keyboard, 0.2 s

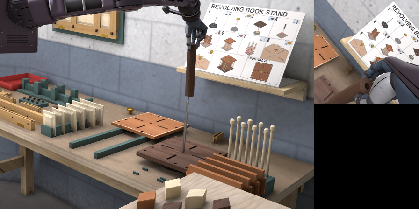R 141 249 1667, 2 100 -1, 49 0 87, 26, tips 14 18 104, 20 57 105, 5 57 105, -9 36 47, -18 35 43. Base. Camera 696, 2 27 96, 100 -6 0

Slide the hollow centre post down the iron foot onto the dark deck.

> x15
